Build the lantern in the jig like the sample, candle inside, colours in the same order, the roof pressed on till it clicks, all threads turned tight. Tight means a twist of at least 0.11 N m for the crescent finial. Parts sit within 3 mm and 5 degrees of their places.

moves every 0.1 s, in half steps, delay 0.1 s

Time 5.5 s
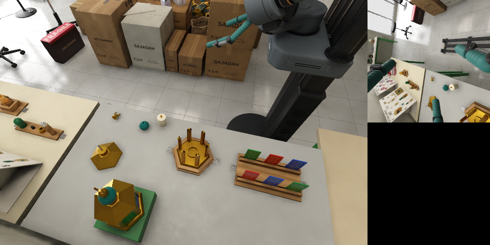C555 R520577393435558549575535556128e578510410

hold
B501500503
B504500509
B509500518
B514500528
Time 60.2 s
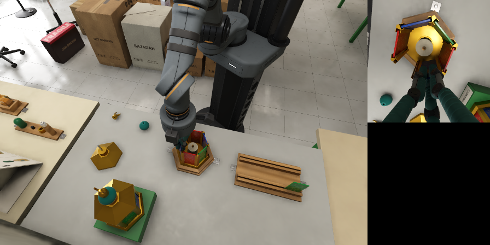C555 R493652329500600500570500428007e509539371

hold
hold
R500500500
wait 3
R500500500500500500511
hold
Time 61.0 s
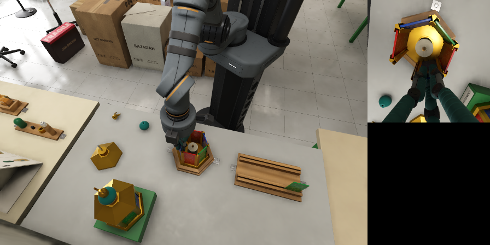C555 R493653329500600500570499428007e509539371

hold
hold
R500496500
R500486500
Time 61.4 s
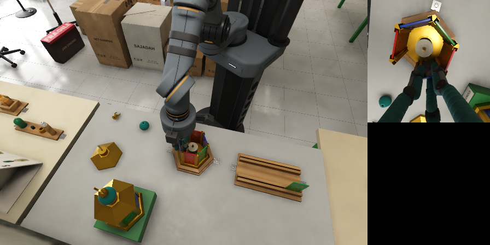C555 R493653329500600500570499428018e509539371

R503470499
R507450500
R523444494500494500508
R553460483501484498500
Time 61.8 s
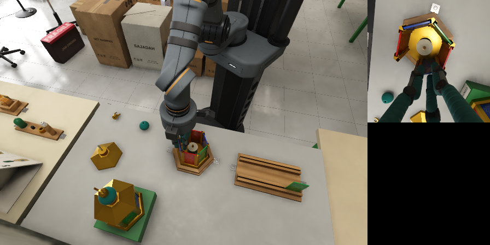C555 R493646329500600499570499428018e510536374

R578482471503476499500
R591498463502472501500
R594506463500470500500
R594508466500470500500
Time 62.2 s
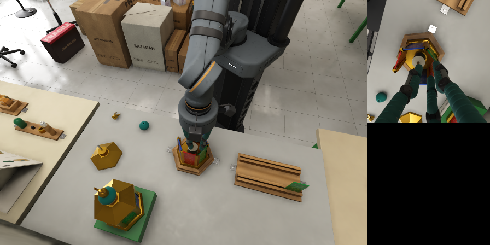C555 R509641324500600500580500440026e520535372

R594508466500470500500
R596508464500470500500
R596506464498470499500
R596506464498470499500
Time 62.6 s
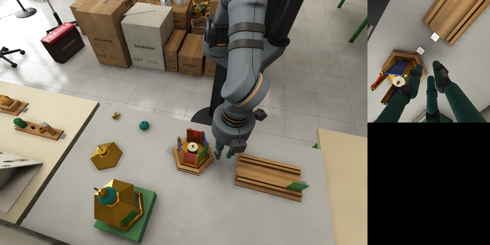C555 R530643316500600501592500460026e531537366

R593508464500470500500
R596508464500470500500
R597506462498470499500
R594506463498470499500
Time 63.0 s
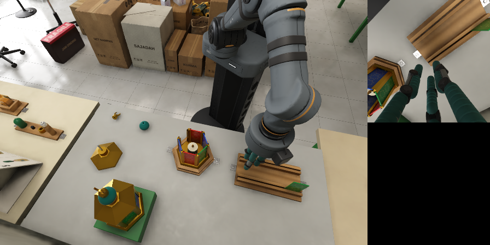C555 R551644308500600501599500483026e544542359

R594506463498468499500
R596508464498468499500
R592508466498472499500
R583506468498474499500
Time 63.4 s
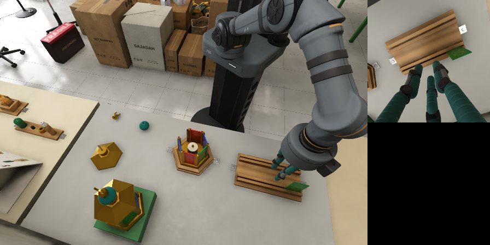C555 R572646300500600501600500507026e558549353

R568504472498478499500
R544504482498486499500
R524502490498492499500
R509500497
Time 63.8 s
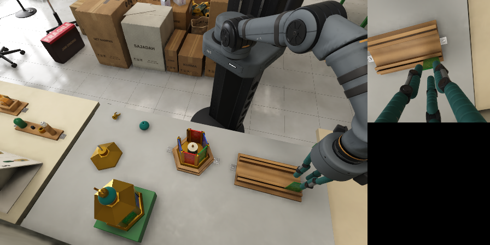C555 R587647295500600501597500523026e568557348

R501500498
hold
hold
R500510500
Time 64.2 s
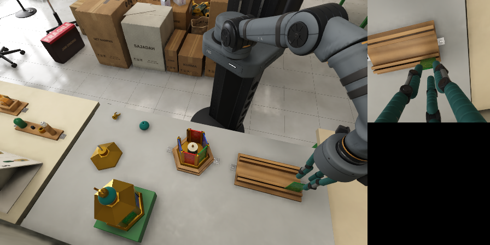C555 R588647294500600500597500524026e569558348

R498520499
R497534498
R496542499
R497538501
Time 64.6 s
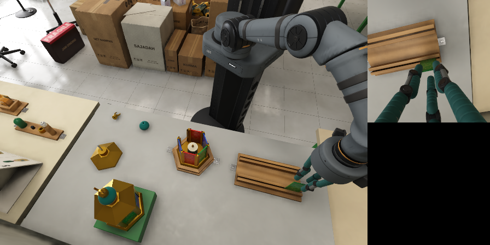C555 R588651294500600500597500524026e569560347

R502524501500500500474
R503512499
hold
R500502500
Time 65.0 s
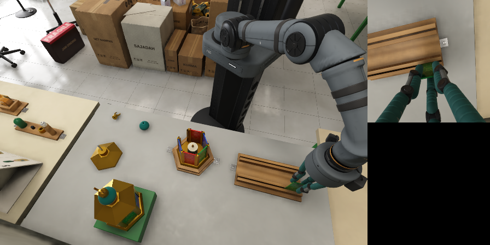C555 R588657294500600500597500524021e569562346

hold
hold
hold
hold
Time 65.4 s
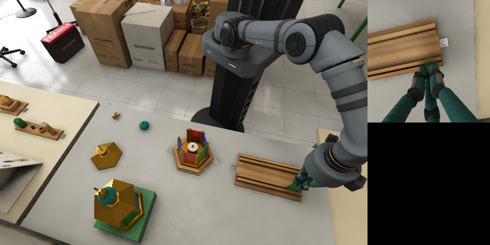C555 R588658294500600500597500524008e569562346

hold
R500488500
R497474501
R493454503500498500500
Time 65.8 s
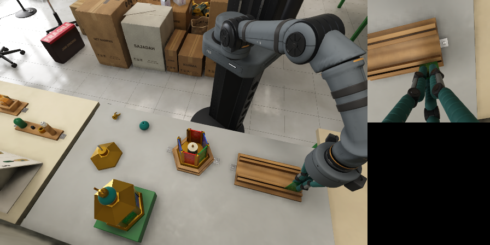C555 R588657294500600500597500524007e569562346

R484440509500494500500
R457444524500486500500
R428458538500478500500
R410468545503474499500
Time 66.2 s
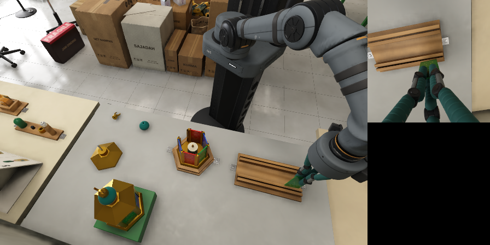C555 R584645296500600499596500530007e565554350

R409472547503472499500
R412474546502470501500
R414474547502470501500
R411474548503472499500
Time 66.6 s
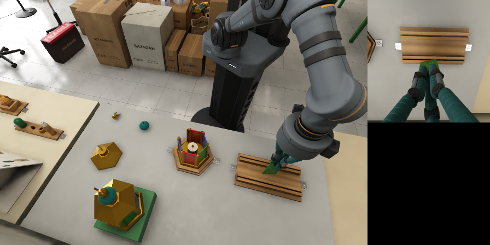C555 R564639306501600499587500549007e550542360

R409474547503472499500
R409474547502470501500
R409476547502470501500
R409476547502470501500
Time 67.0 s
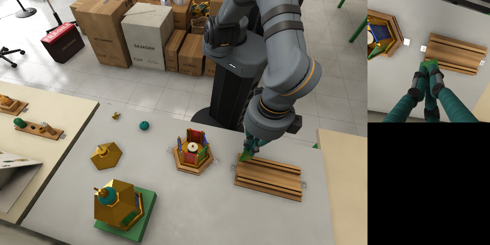C555 R544633316501600499574500567007e537534370

R410474545502472501500
R410474545502472501500
R410474545502472501500
R412474546502472501500
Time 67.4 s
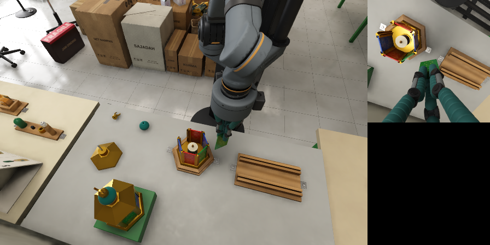C555 R524627326501600499557500582007e525530381

R410476545502470501500
R413480545502472501500
R418490541502474501500
R441512529500480500500
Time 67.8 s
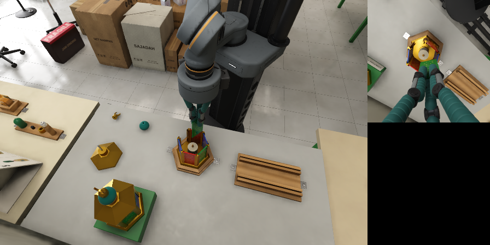C555 R504622336501600500538500593007e515528391

R466532518500488500500
R483536507
R496526502
R500514500
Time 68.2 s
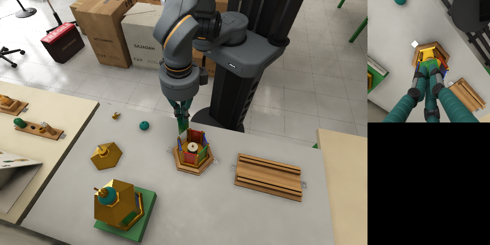C555 R495627341501600501528499596007e510528392

hold
hold
hold
R500506500502500501500
R501514498
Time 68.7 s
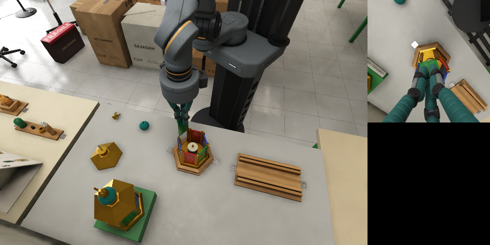C555 R495628341501600500528499596007e510529392

R501520498
R502524501
R500538500
R500552500
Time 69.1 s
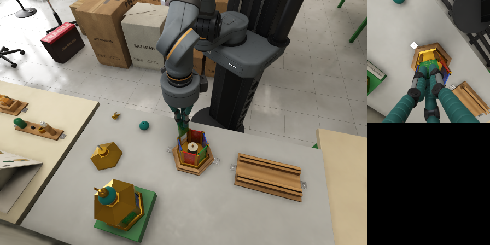C555 R495633341500600501528499596007e510530389

R500562500
R500564500499500502500
R499552502
R500540500
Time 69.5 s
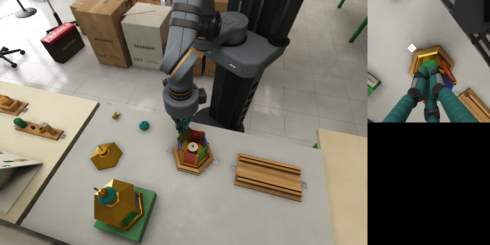C555 R495646341500600502528498596007e508534383

R500528500
R500518500
R500508500
hold
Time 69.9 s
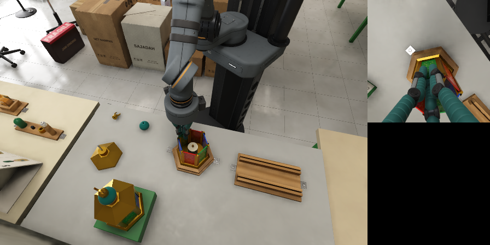C555 R495653341500600501528499596007e507536380

hold
R500500500500500500511
hold
hold
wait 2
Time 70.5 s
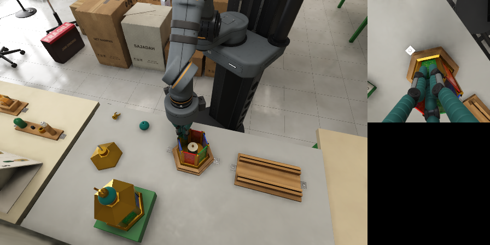C555 R495653341500600501528499596007e507536380

hold
hold
hold
R500494500
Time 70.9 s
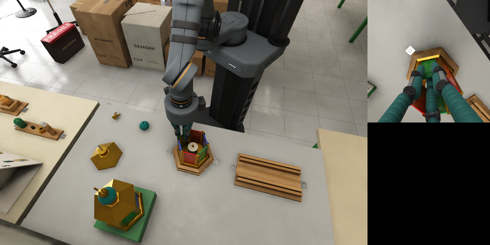C555 R495653341500600501528499596018e507536380

R499484502
R496464502
R492444502500502500500
R473446493500510500530
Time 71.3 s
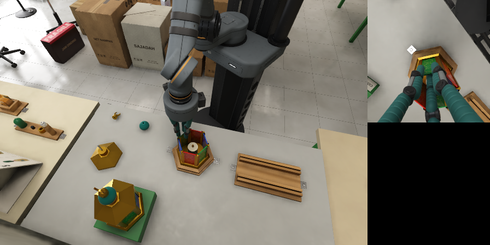C555 R495647341500600501528499596018e507534382

R444468483501522498500
R419492476501530498500
R410506472500534500500
R408510471499536502500
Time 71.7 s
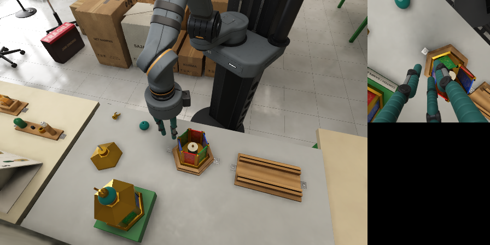C555 R481641337501600501544499590034e502535383

R410510472499536502500
R408512471499536502500
R407512469499534502500
R411510470499532502500
